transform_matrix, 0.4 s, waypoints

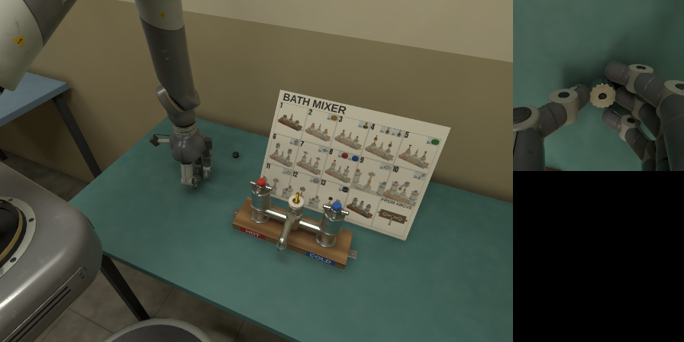R 520 92 26, 0 -1 -100, 91 41 0, 26, tips 0 -21 175, 30 15 176, 0 28 179, -30 16 176. Camera 72 -367 661, 62 34 -70, 49 -87 1
matrix: -0.406 0.914 0.000 0.520 0.914 0.406 -0.006 0.092 -0.005 -0.003 -1.000 0.026; gripper: 0.026; thumb: 0.000 -0.021 0.175; index: 0.030 0.015 0.176; middle: 0.000 0.028 0.179; ring: -0.030 0.016 0.176

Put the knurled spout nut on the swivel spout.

matrix: -0.422 0.906 0.001 0.521 0.906 0.422 -0.006 0.088 -0.006 -0.002 -1.000 0.058; gripper: 0.011; thumb: 0.000 -0.018 0.174; index: 0.030 0.017 0.177; middle: 0.000 0.017 0.177; ring: -0.030 0.018 0.176
